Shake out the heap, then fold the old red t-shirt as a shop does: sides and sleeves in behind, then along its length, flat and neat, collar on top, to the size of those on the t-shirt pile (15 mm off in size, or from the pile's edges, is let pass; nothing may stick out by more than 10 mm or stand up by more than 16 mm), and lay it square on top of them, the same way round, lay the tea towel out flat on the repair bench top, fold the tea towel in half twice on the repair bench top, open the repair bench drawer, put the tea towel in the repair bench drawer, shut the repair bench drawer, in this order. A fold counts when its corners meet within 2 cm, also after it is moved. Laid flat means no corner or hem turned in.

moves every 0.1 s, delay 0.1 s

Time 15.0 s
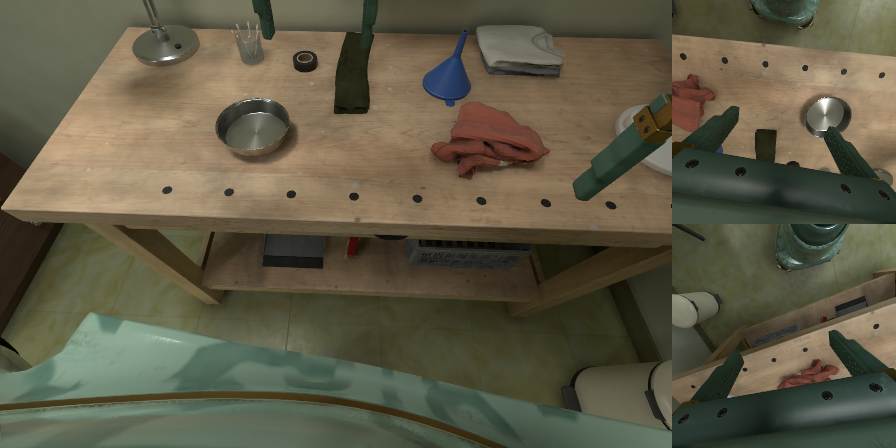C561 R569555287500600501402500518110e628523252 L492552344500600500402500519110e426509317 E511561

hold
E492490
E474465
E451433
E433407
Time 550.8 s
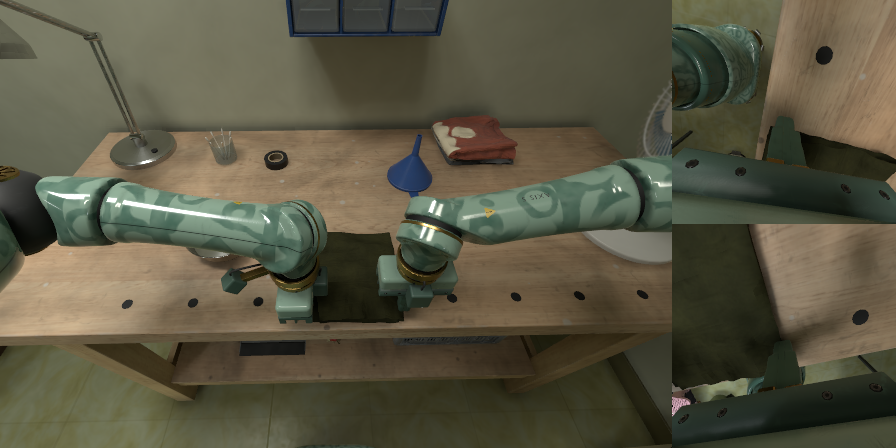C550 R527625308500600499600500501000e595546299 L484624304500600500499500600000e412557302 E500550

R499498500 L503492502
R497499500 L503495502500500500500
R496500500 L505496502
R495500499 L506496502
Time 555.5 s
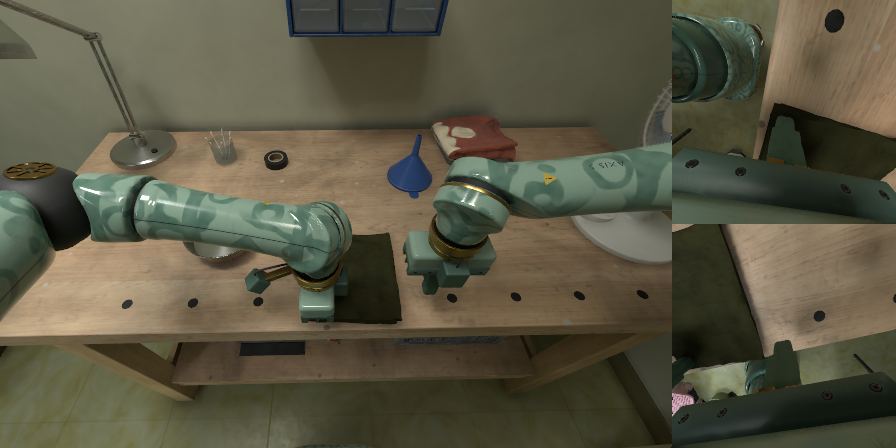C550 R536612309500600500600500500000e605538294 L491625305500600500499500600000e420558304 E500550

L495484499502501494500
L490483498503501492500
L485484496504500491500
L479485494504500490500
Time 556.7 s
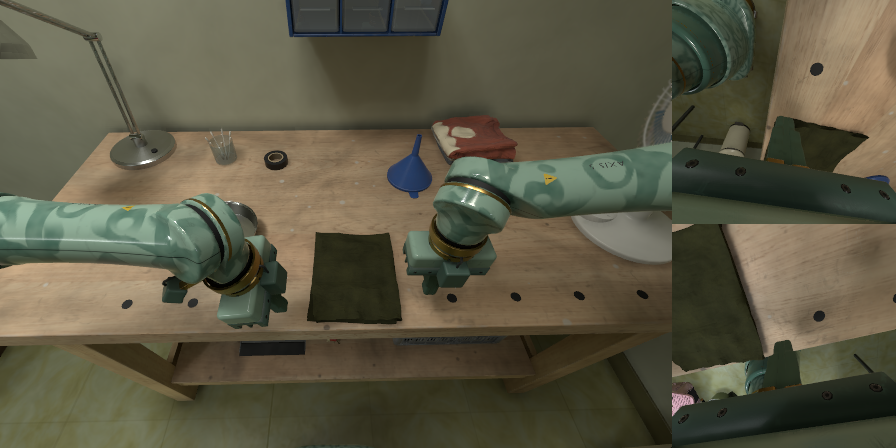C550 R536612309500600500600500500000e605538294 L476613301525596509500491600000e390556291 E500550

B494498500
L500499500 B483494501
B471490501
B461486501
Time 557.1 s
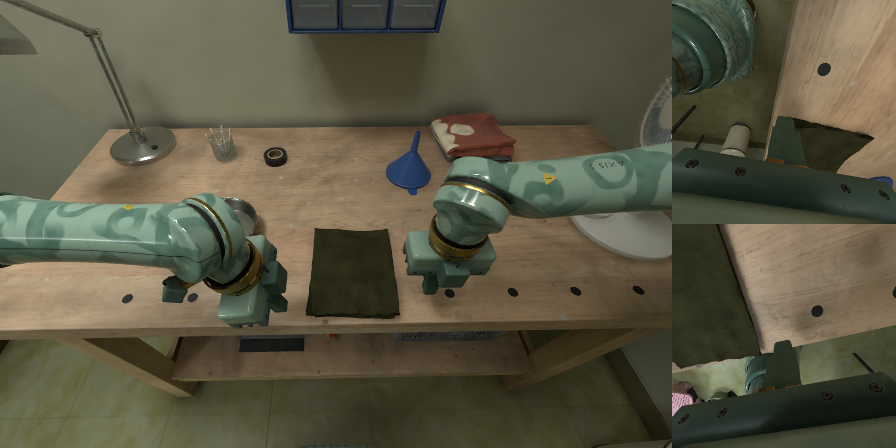C551 R536612309500600500600500500000e604538294 L476613300525597509500491600000e390555291 E500550

B453483502
B448481502
B445480502
B443480502
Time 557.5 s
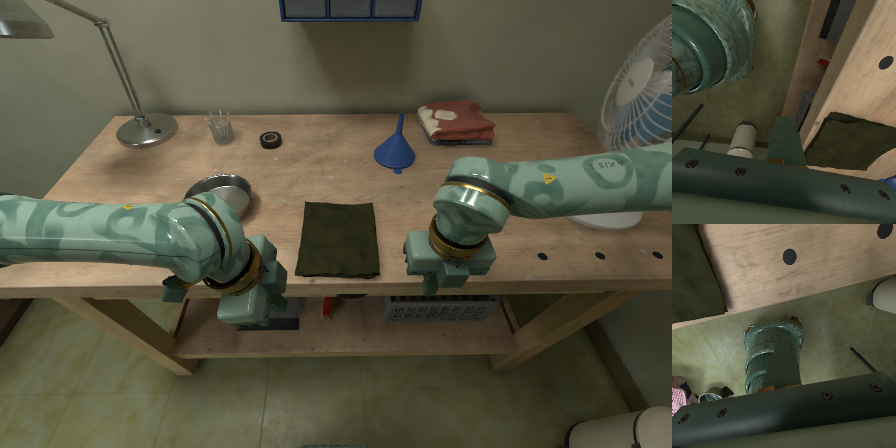C550 R536612309500600500600500500000e604538297 L476613301524597509500491600000e389556294 E500550

B445480502
B450482502
B457485502
B466488501
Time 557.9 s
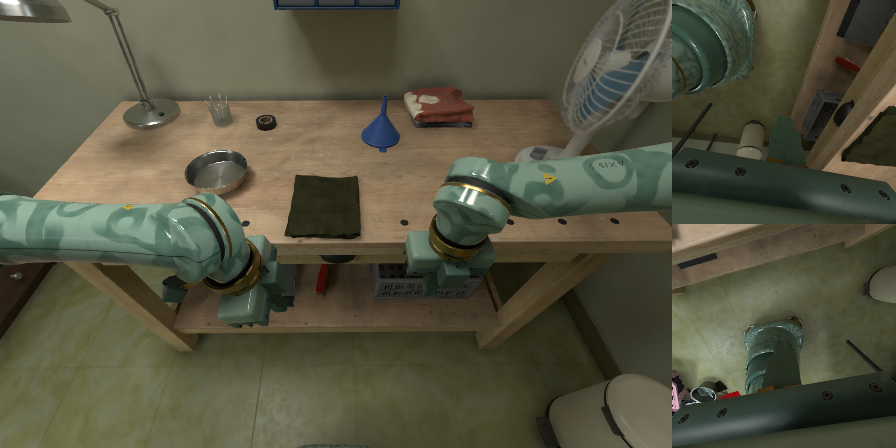C550 R536612310499600501600501500000e604538297 L476613301524597509500490600000e389556294 E500550

B477492501
B489496501
hold
hold
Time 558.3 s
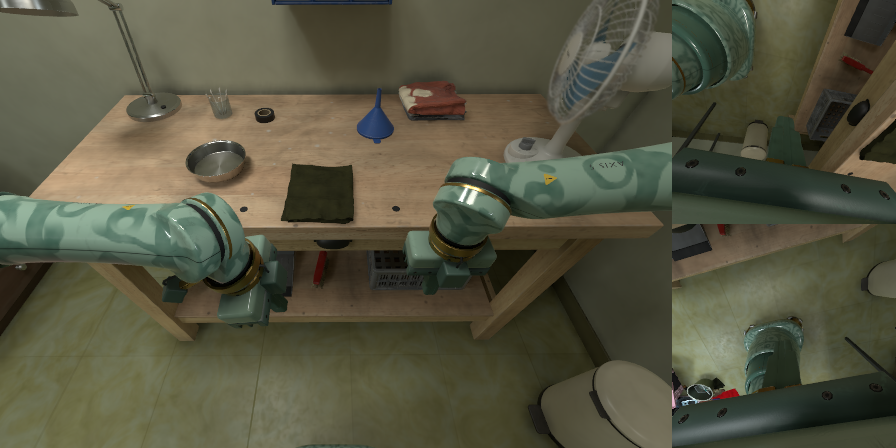C550 R536612310499600501600501500000e604538294 L476613301524597510500490600000e390556291 E500550

hold
hold
hold
hold
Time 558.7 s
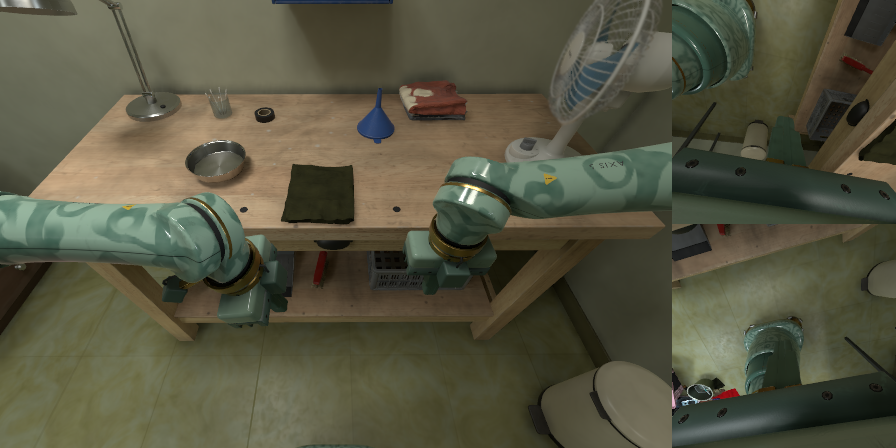C550 R536612310500600500600500500000e605538294 L476613301524597509500490600000e390556291 E500550

hold
hold
R500499499 L500501499
Re501502501 L500504500e500504501
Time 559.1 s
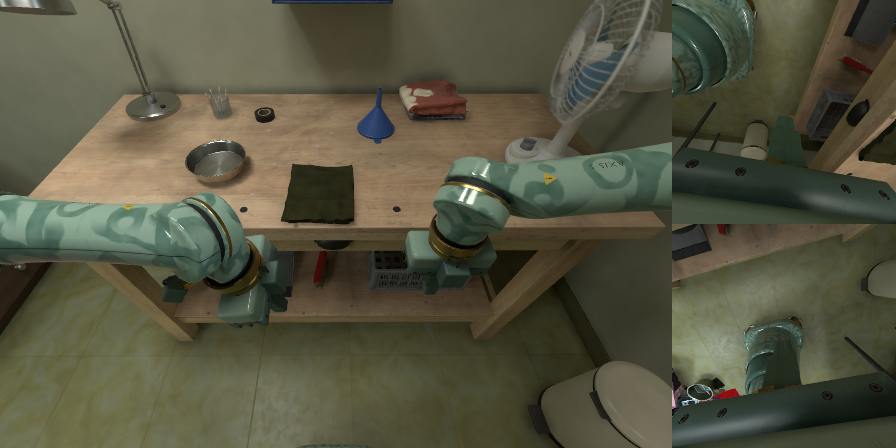C550 R536612309500600500600500500000e605538294 L476613301524597509500491600000e390556291 E500550

R500499500e501503501 L500506500e500506502
Re502504501 L500508500e500507503
Re502504501 L500509500e500508503
R500499499e502505502 L500510499e500511503
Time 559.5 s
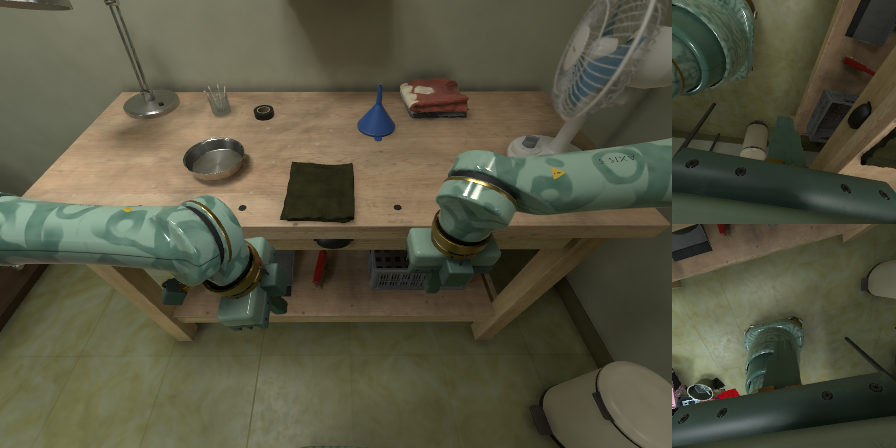C550 R536609308500600500600500500000e605536293 L476613300524597509500491600000e390555290 E500550

Re502506502 L500512499e500513504
R500499500e502507502 L500514499e500515504
Re502508502 L500516500e500516505
Re502509503 L500516500e500517505
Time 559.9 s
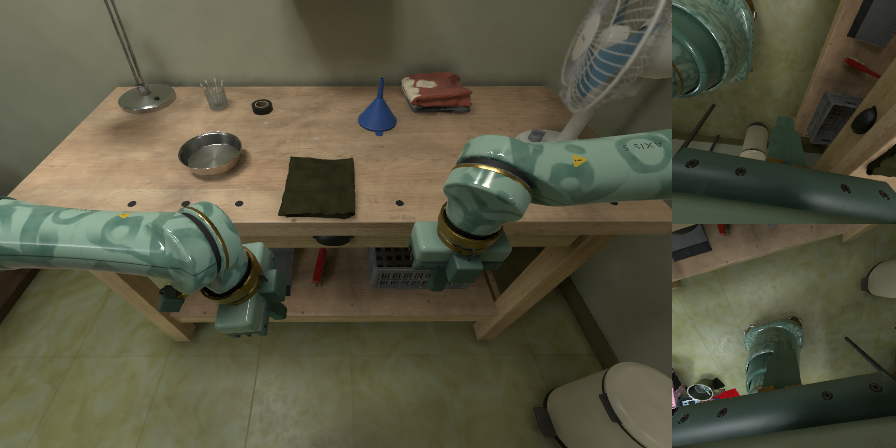C550 R536603306500600500600500500000e606533291 L476613298524597509500491600000e390555290 E500550

R499499500e502509503 L500518500e500519506
Re502509504 L500519500e500520506
Re502510503 L500520499e500522506
Re502510503 L500520499e500522506
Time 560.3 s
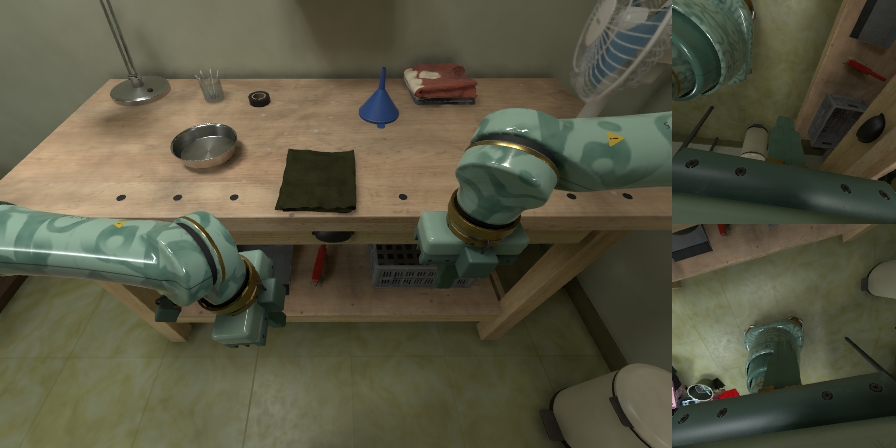C550 R536594303500600500600500500000e607528290 L476613294524597509500491600000e390554289 E500550

Re502510503 L500521500e500522507
R500499500e502511504 L500522500499500500500e500523507
Re502511504 L500522500e500523507
Re501511504 L500522499e500523507
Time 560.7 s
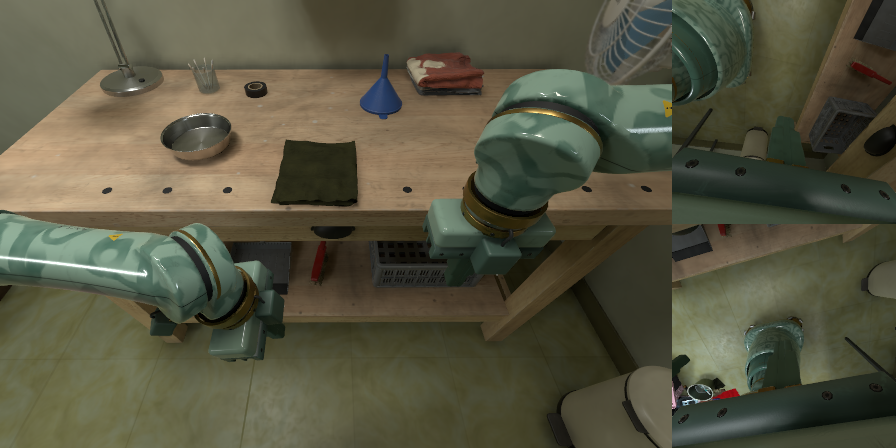C550 R536585299500600501600500501000e608524287 L476614290524597508500491600000e390555287 E500550

Re501511505 L500521499e501523508
Re501512505 L500521500e501524508
R499499500e501512505 L500521500e501523508
Re500511505 L500520499e501522508
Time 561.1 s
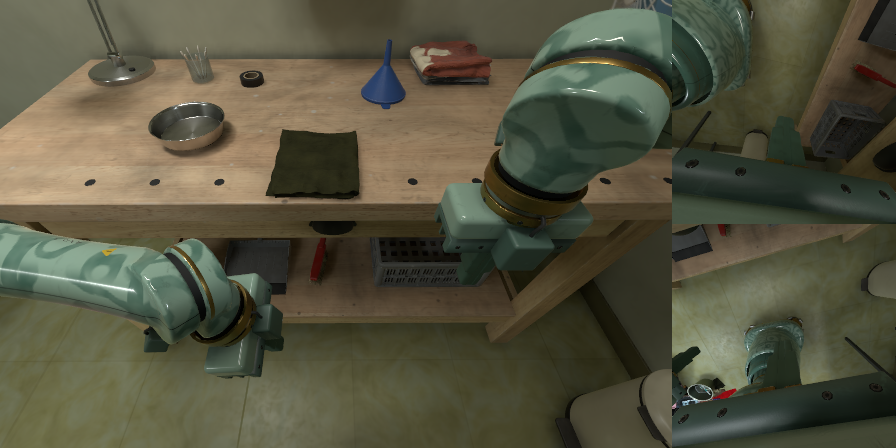C550 R536576294500600500600500500000e608520284 L476614286524597508500491600000e390556286 E500550

R500500500e500511505 L500522500499500500500e501524508
Re500512505 L500525501498500500500e501526508
Re500512505 L500526501497500500500e500527508
Re500512505 L500524500497500500500e500526508
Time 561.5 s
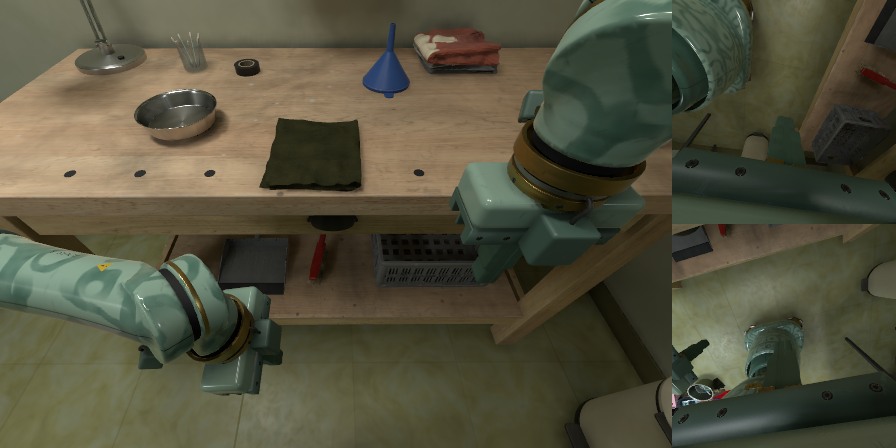C550 R536566289500600501600500501000e608515281 L476615281524597506500494600000e391557285 E500550

Re500512505 L500522500497500500500e500525508
R499500500e499511506 L500521500498500500500e501524508
Re499510505 L500520500498500500500e501522507
Re499508504 L500518500498500500500e500519505
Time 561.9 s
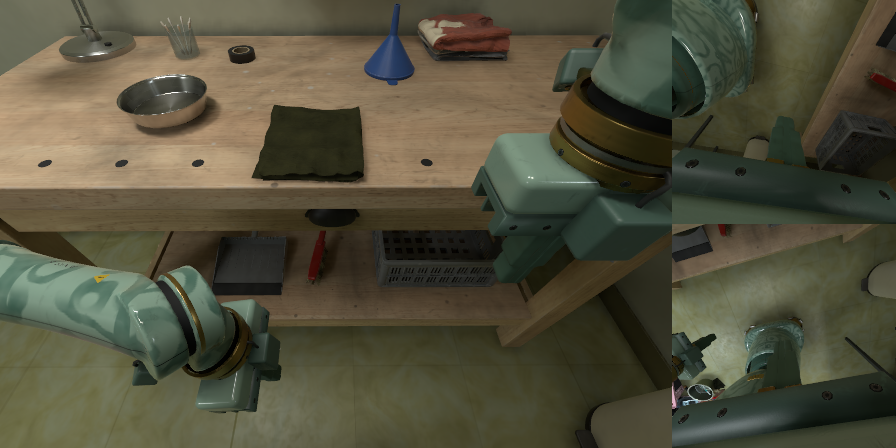C550 R536557284500600501600500501000e608510279 L476615276524597502500498600000e391559283 E500550

Re500507503 L500515500498500500500e500516504
Re500506503 L500513499498500500500e500514503
R500501500 L500511500e500512502
L500509500499500500500e500509502
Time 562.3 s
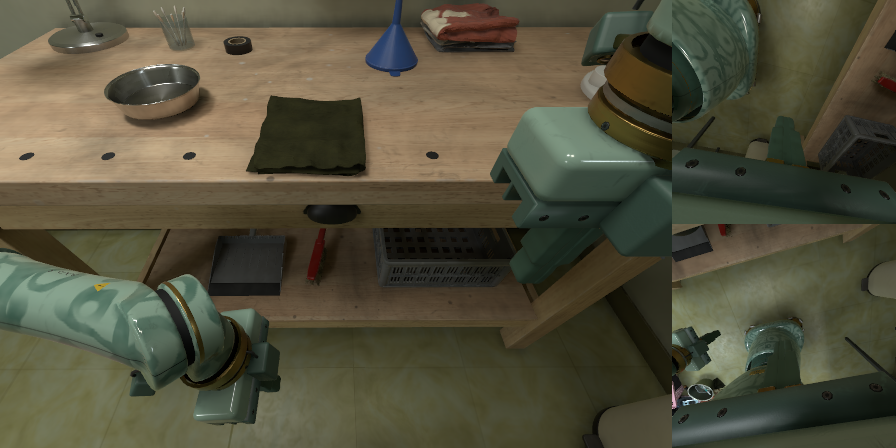C550 R536552281500600500600500501000e608508277 L476616273524597499500501600000e391561282 E500550

L500506499e500507502
L500504499
hold
hold
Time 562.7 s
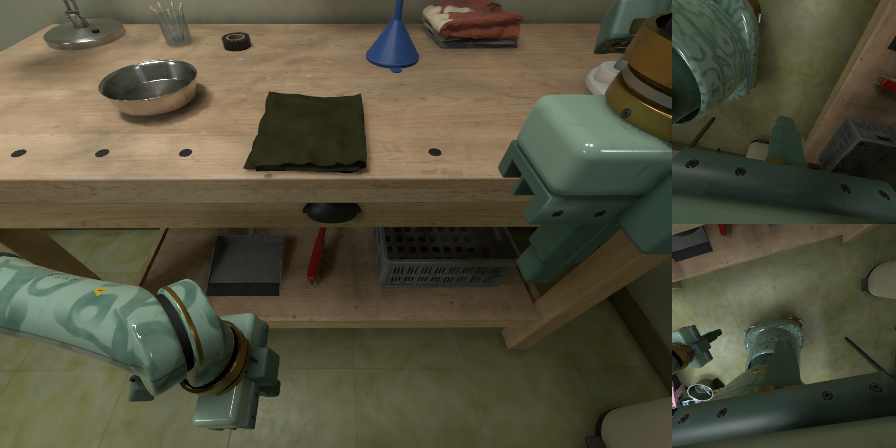C550 R536550280500600500600500501000e608507277 L476617272524597499500501600000e391562281 E500550

hold
R500500500500501501510 L501501501
R499500502500503501506 L503503506504500500500
R498500504501506502500 L506505513508500500510
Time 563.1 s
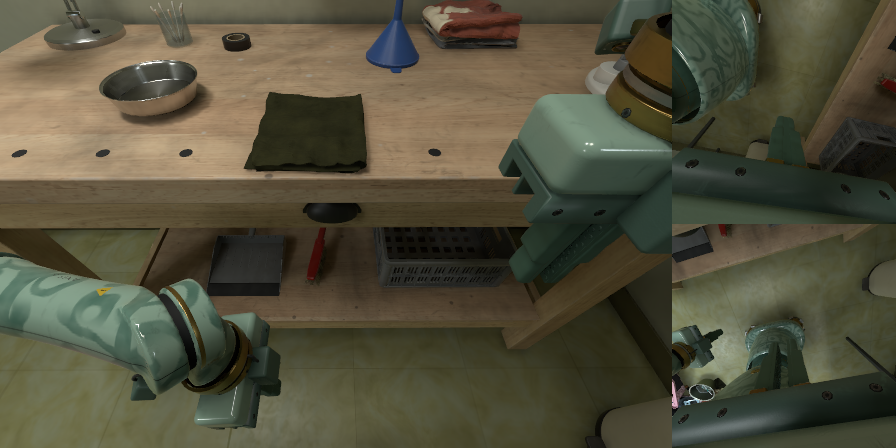C550 R536550280499600500600501499009e608508277 L477617273524597500500501600000e391562281 E500550

R497500506501509503507 L510509521513500500507
R496499508502512503511 L513512527516500500500
R496499509502514503500 L514512529518500500500
R495499509502514504505 L513510528519500500505
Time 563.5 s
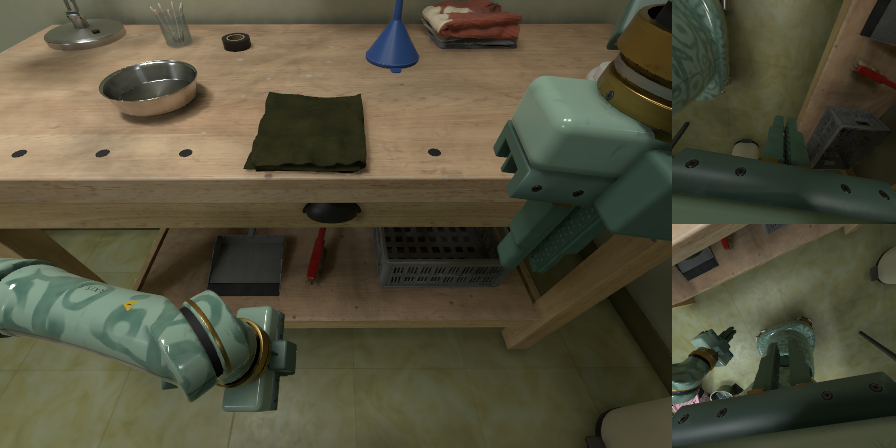C550 R535550283496600502599504487013e608509277 L480621281524596516500484599004e395566283 E500550

R495499508502513504500 L512509526519500500500
R496499508502513504505 L511507525519500500500
R496500508502514504500 L509505523519501500500
R496500508502514504504 L508502521519501500503
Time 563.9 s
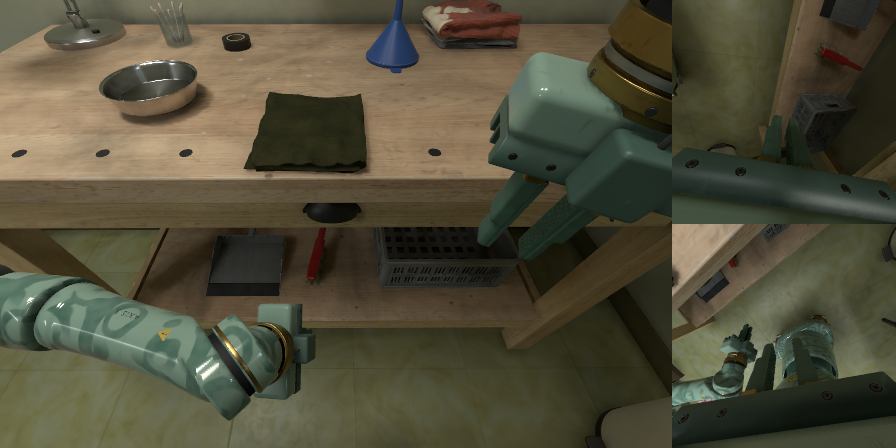C550 R532549287490599507593512465023e609510277 L486625294524587544500455589008e401573283 E500550

R495499508502512503500 L507499519519500500500
R495499507502511503504 L506497517519500500500
R496499506502511503500 L505497515519500500500
R496499506502510503504 L504496513519500499504e507509498
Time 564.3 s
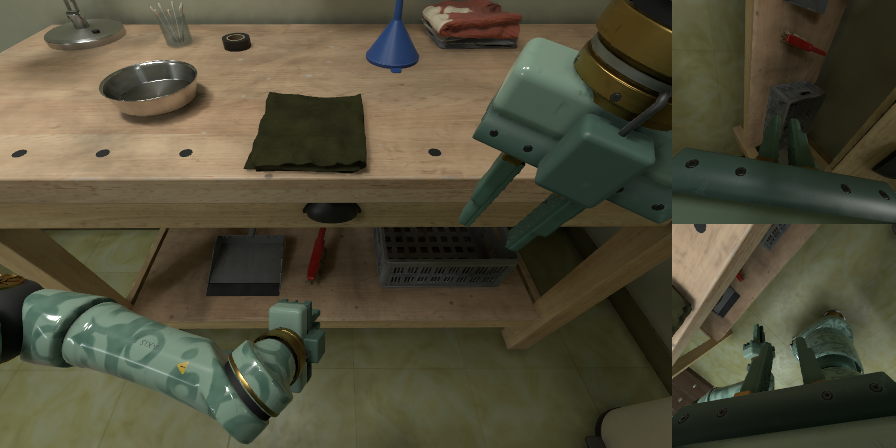C550 R530549290487598512584517448031e608511278 L489625302524571566501432573011e405578282 E500550

R496499507502510503500 L504495512519500499500e507507499
R496499507501510503503 L504495512518500500500
R496499506501510503500 L503495510518500500500
R496499506502510502504 L503495509518500500503
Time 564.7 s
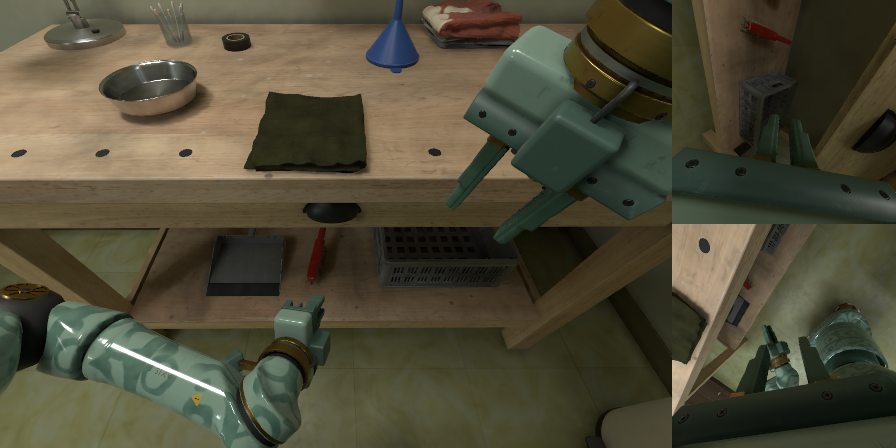C550 R529549294485598516574522437038e608512279 L491623308525550583500414552015e408582281 E500550

R496499506502510502500 L503495509519500500500
R496499506501510503504 L503494509519500500500e510505500
R496499506501510503500 L503493509518500500500
R496500506502509503503 L503493508518500500504
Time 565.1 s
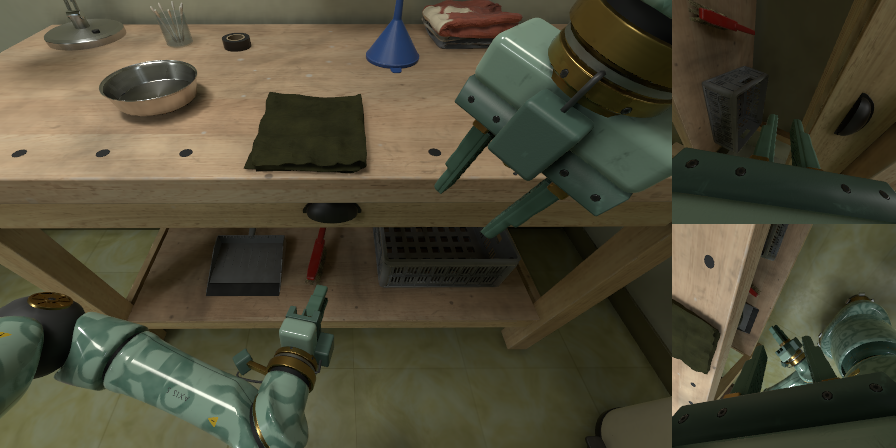C550 R527549296484597520562526426046e607512280 L492621312524525594500403526018e412585280 E500550

R496500506502509503500 L502494508518500500500
R496499505501510503504 L502494508518500500500
R495499506501511503500 L503493508518500500500
R495499506502510503504 L503492508518500500503e512504501
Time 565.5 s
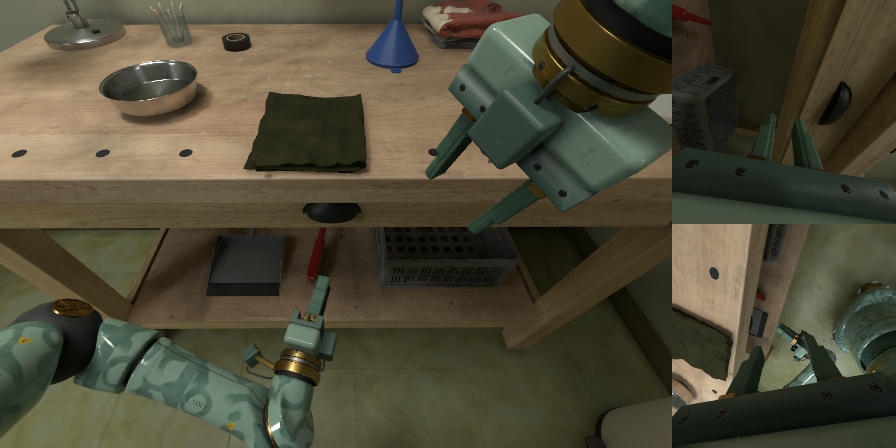C550 R525549299483595525550530419053e606513281 L494618316524499597500400499022e416588279 E500550

R495499506502510503500 L502491508518500499500e512504501
R495499506502510503505 L502490508518500499500e512504500
R495499506502511503500 L502489507518499500500
R495499505501511503504 L502488507518499500503
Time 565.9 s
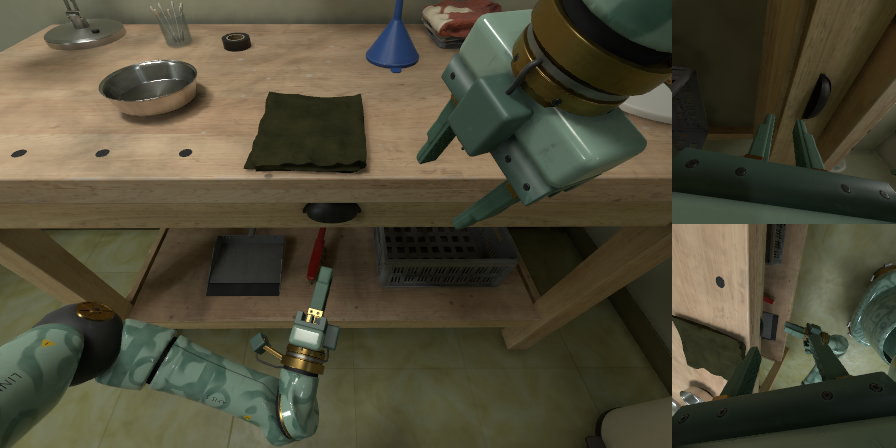C550 R523548302482594530537534414062e604513283 L494615319524475594499403475025e421590279 E500550

R495499506501510503500 L502487507518500500500
R495499506502510502504 L502487507518500500500
R495500506502510502500 L502486507518499499500
R494499505501510503504 L502485507518499499503
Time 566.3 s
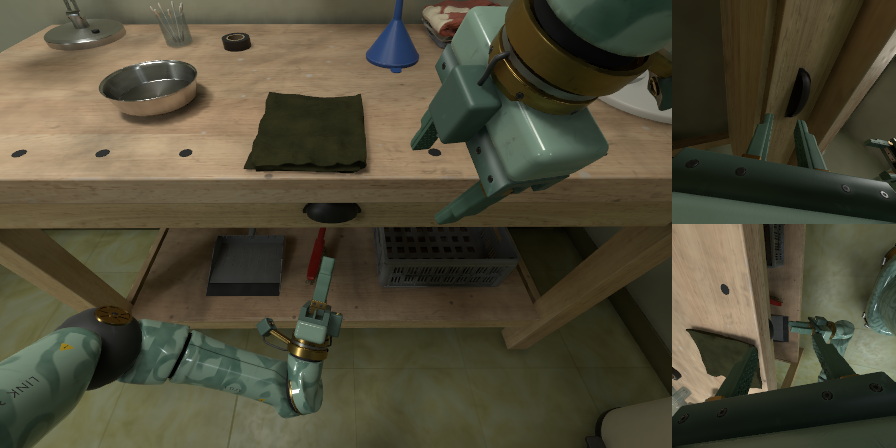C550 R521548305484592535519538409070e601512284 L496609323523447582499416446028e426592279 E500550

R494499505501510503500 L502485506518499500500
R495499505502510503500 L501486506517499500500
R496499504502509503500 L501488505514500500500
R497499503501506502500 L501491503510500499500
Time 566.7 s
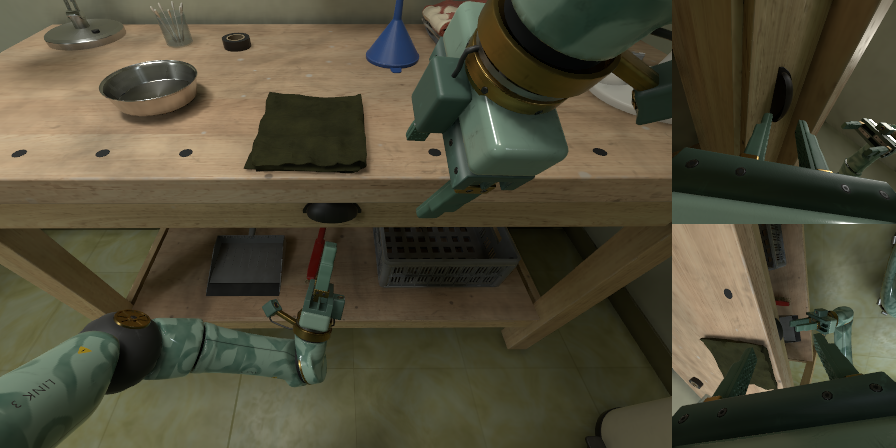C550 R518548307485591539503540408074e598512286 L496603326522428566500433426031e432593278 E500550

R498500502 L500495501505500499500
R499500500500501500503 L500499500502500500500
Le502498503
Re501496498
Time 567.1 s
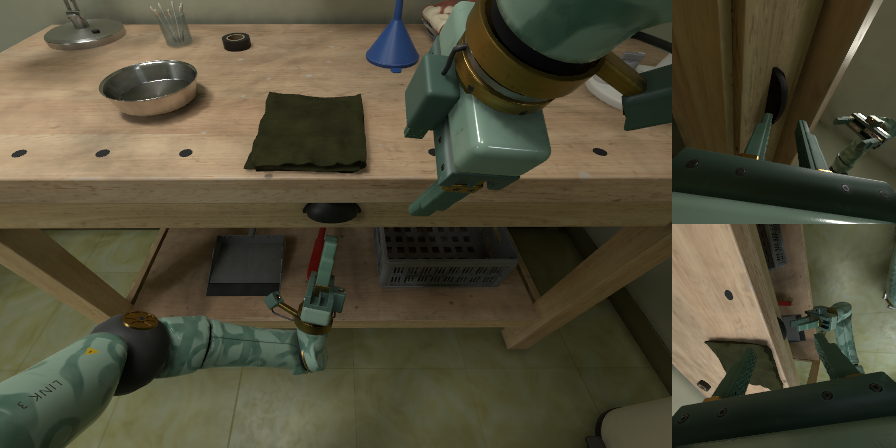C550 R517548308486591540499540408077e597512287 L496601326521423560499438421031e434594278 E500550

hold
hold
hold
hold
L500498501
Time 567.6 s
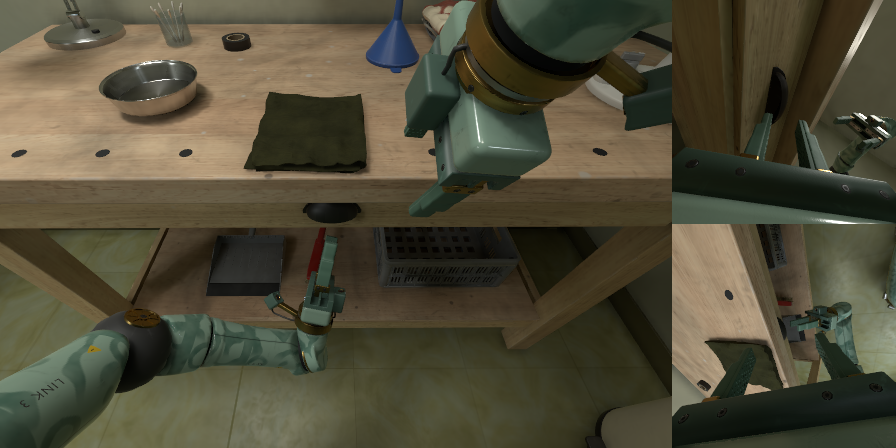C550 R517548308486591540499540408077e597511287 L496601326521423560499438421031e435593278 E500550

L500497503
L500497504
L500496504
L500496504
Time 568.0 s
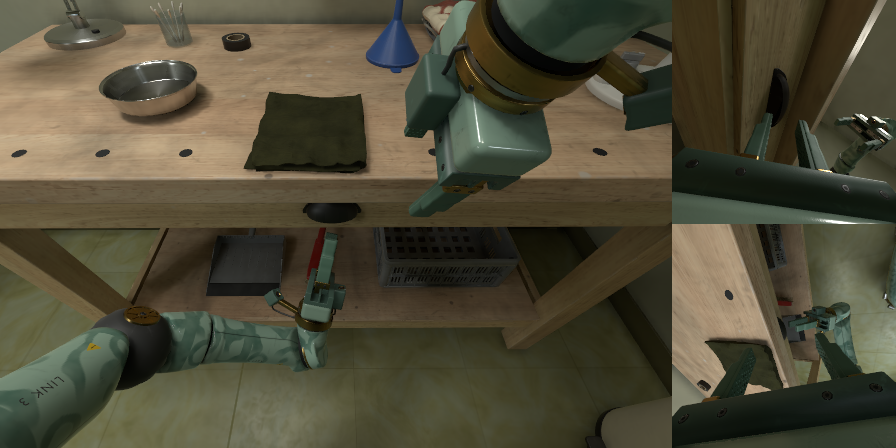C550 R517548308486591540499540408077e597511287 L496600328521423560499438421031e435592279 E500550

L500496504
L501496503
L501495503
L500495503
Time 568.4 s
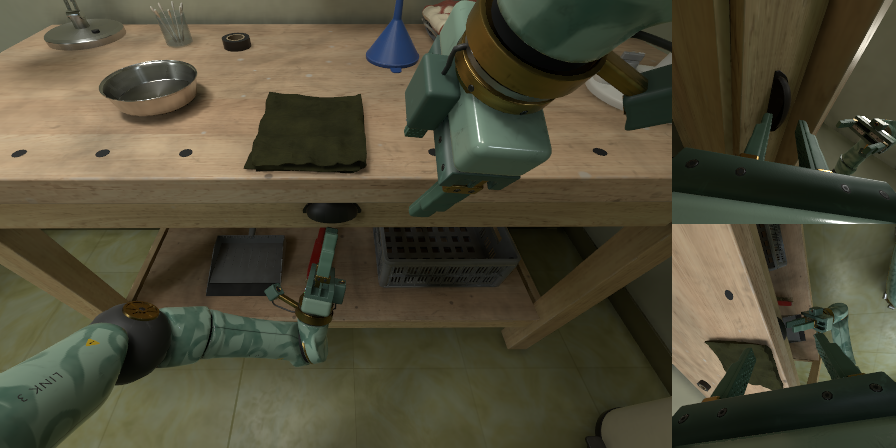C550 R517548308486591540499540408077e597511287 L497599330521423560499438421031e435591280 E500550

L500495503
L500495502
L500494502
L500494501500499500500
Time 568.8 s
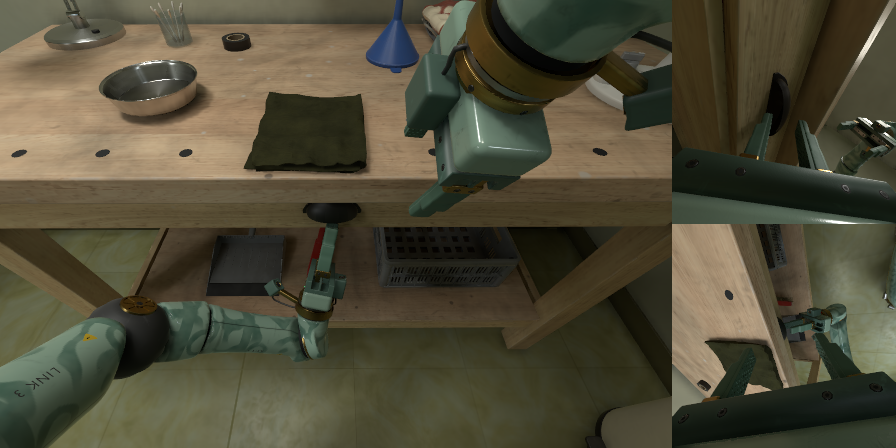C550 R517548308486591540499540408077e597511287 L497597331521423560499438421031e434590281 E500550

L500494501
L500494501
L500493501
L500493500
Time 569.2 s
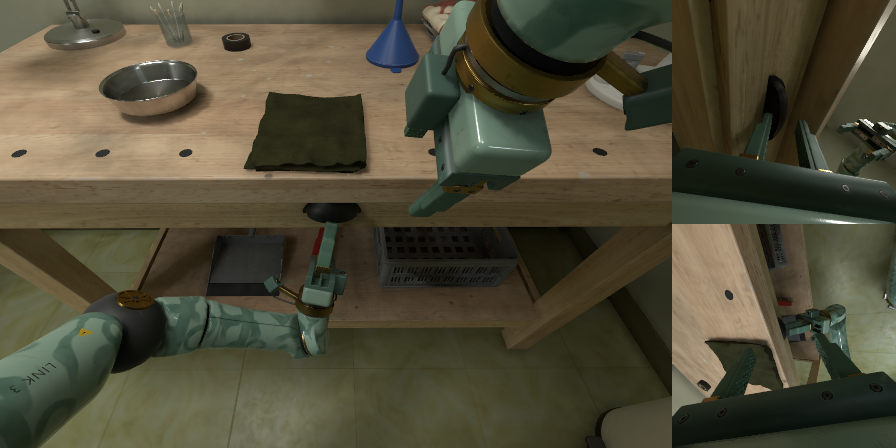C550 R517548308486591540499540408077e597511287 L497594332521423561500438421031e433589282 E500550

L500494500
L500494500
L500494500
L500494500
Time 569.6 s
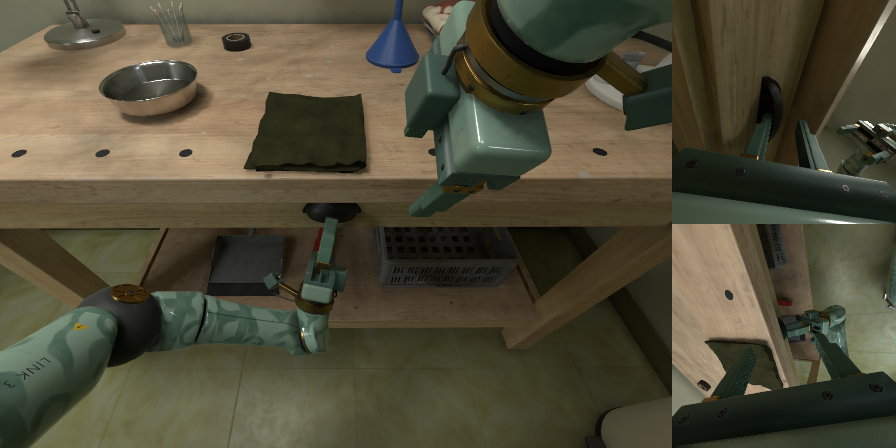C550 R517548308486591540499540408077e597511287 L497592332521423561500438421031e432587284 E500550

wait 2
L500498499
hold
L500498498
L500498496
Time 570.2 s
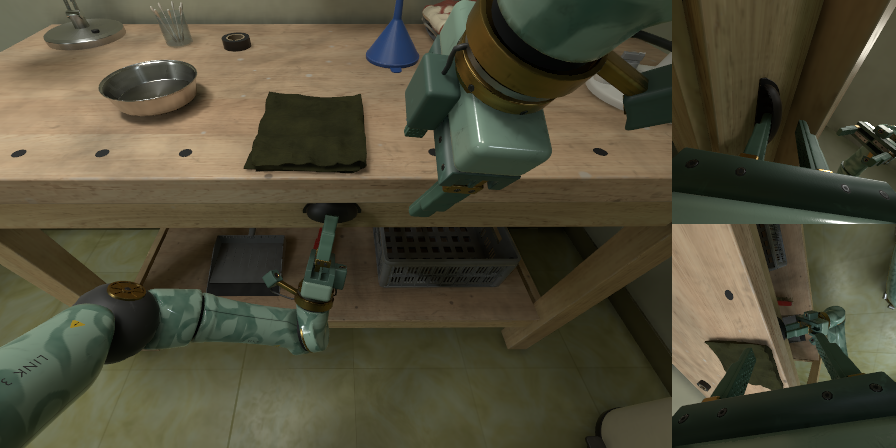C550 R517548308486591540499540408077e597511287 L497591332521423561500438422031e432586284 E500550

L500498494
L500499492
L500499490
L500498488
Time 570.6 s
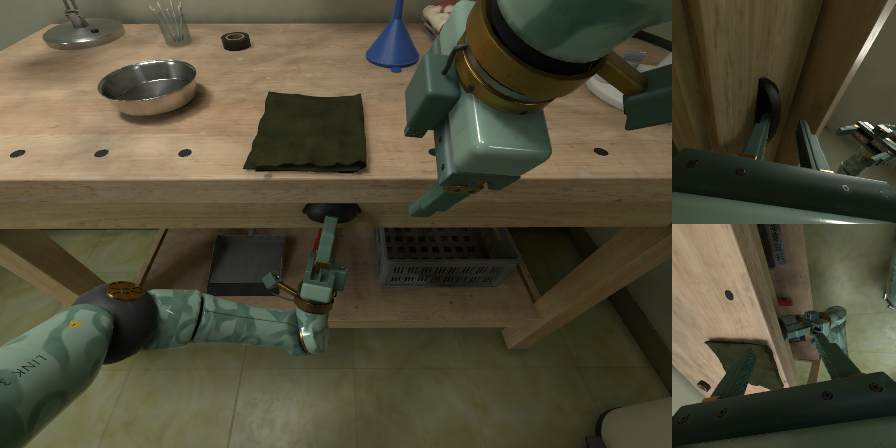C551 R517548308486591540499540408077e597511286 L497591331521424561500438422033e431586284 E500550

L500498487
L501497486502501500508
L501497484
L501496483
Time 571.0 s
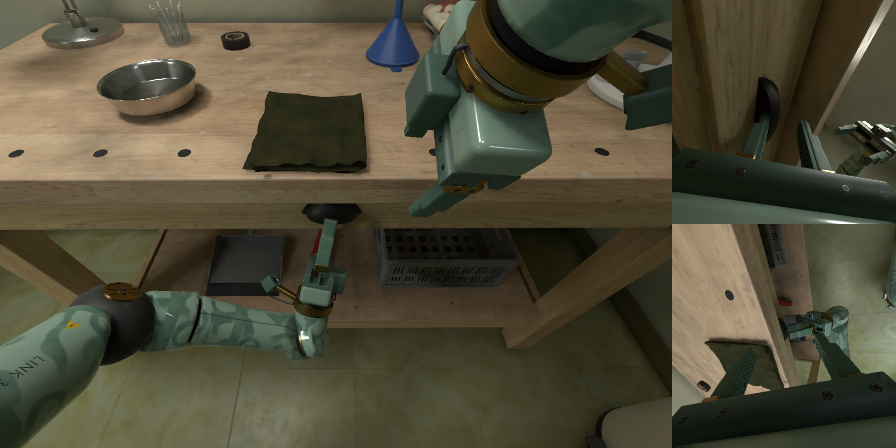C551 R517548308486591540499540408077e597511286 L496591330521424562500437422036e430586283 E500550

L501496482
L501496481
L501496483
L501496486
